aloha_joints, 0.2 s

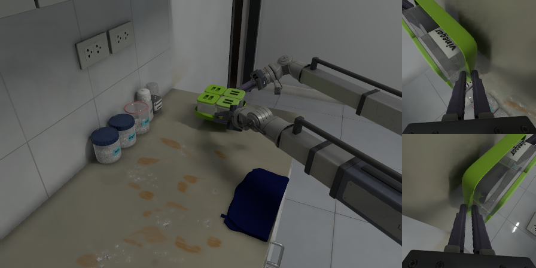R joints -9 224 232 62 -75 -18, 925 177 67, 12 88 -45, -38 46 80, 10. L joints 12 60 79 6 -27 58, 789 312 68, 88 14 -45, -46 37 -80, 10. Torso joints 486. Camera -50 722 639, 76 -31 -57, -38 -93 1
[0.205, 0.060, 0.079, 0.103, -0.465, 1.004, 0.13, -0.160, 0.224, 0.232, 1.084, -1.308, -0.319, 0.12, 0.486]

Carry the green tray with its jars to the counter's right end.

[0.202, 0.060, 0.079, 0.094, -0.463, 1.010, 0.10, -0.163, 0.224, 0.232, 1.085, -1.306, -0.323, 0.09, 0.472]
